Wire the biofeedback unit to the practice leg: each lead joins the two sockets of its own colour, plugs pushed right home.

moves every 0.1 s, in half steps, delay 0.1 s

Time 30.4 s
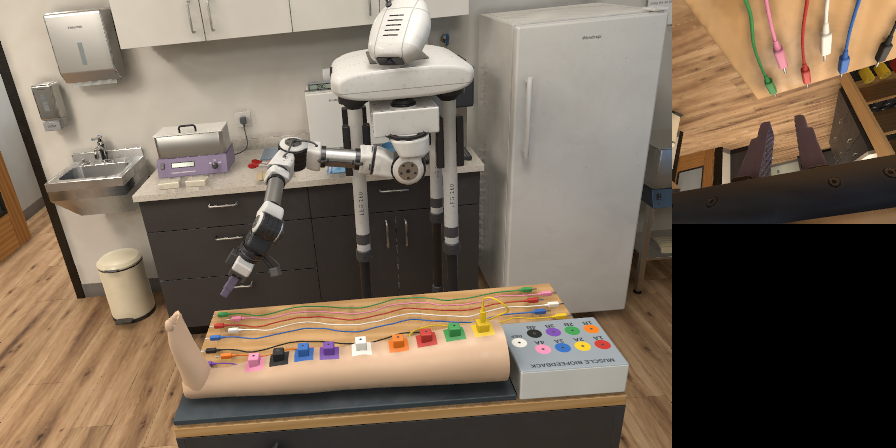C525 R403696572436577500496497400025e454628659

R479554508505494506500
R489538505
R495518503501498502500
hold
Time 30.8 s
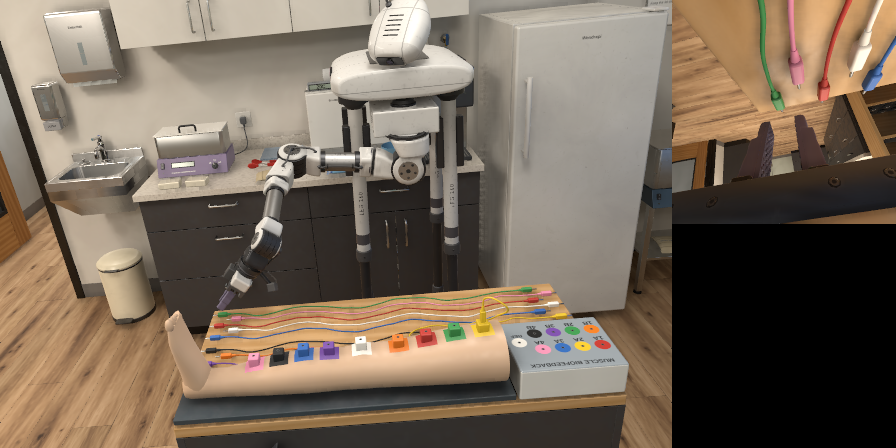C525 R399705574433575500500500400025e454633659

hold
R502500499
R502502499
R500510500
R498520501
R498524501
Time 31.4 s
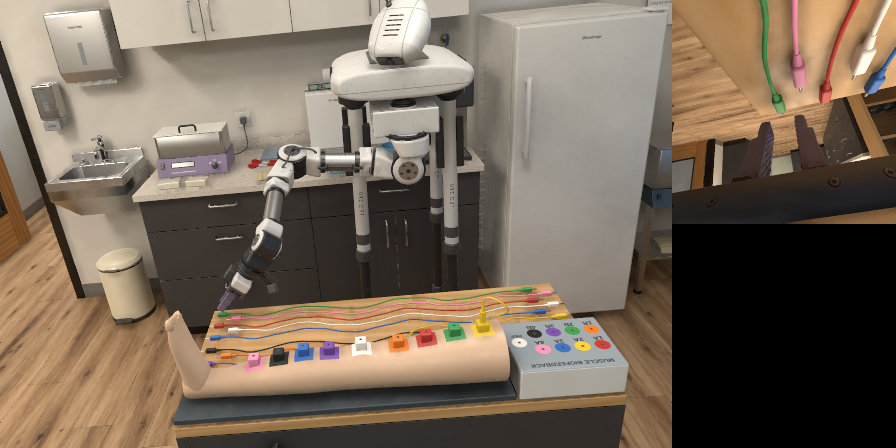C525 R399707574433574500501500400025e453634659

R498522501e498520501
R501520502
R501518502
R500510500
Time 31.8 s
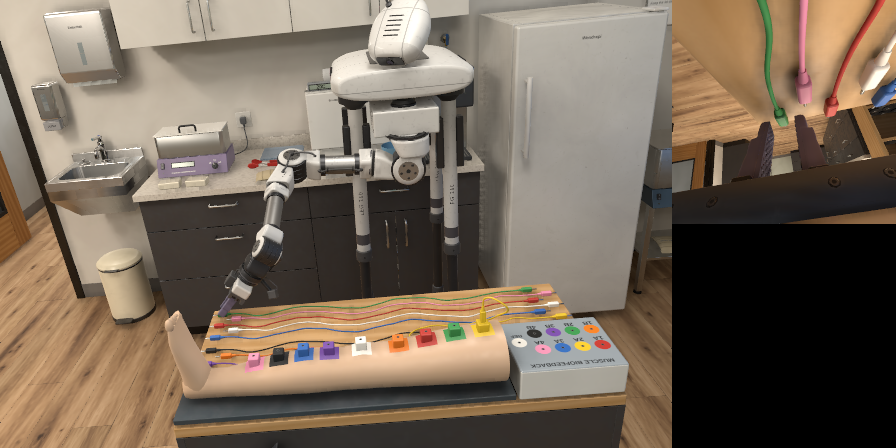C525 R399711574433574500501500400025e453638659

hold
hold
R500500500500500500475
hold
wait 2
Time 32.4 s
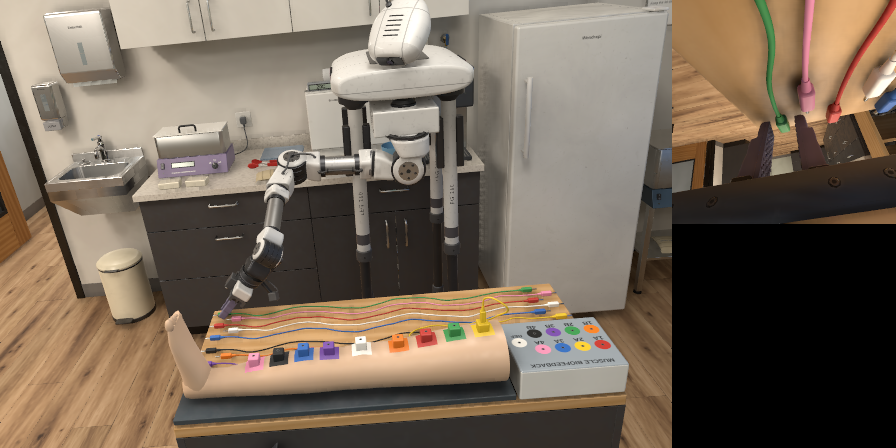C525 R399713574433574500501500400025e453638658

hold
hold
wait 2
R500476500496506495500
R502450499490510489500
